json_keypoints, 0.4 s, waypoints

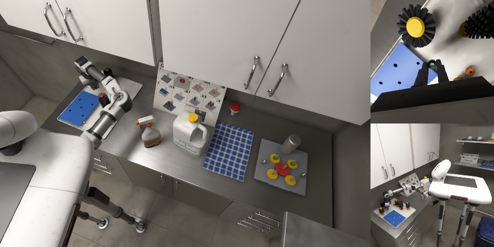R 820 125 78, 12 6 -99, 63 -77 3, 21. Base. Camera -50 -507 1124, 53 2 -85, 9 -100 3
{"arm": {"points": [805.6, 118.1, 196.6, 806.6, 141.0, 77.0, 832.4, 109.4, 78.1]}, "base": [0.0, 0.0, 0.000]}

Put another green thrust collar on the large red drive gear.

{"arm": {"points": [722.3, 110.2, 290.5, 735.5, 123.5, 171.0, 751.4, 97.8, 173.8]}, "base": [0.0, -0.1, 0.000]}
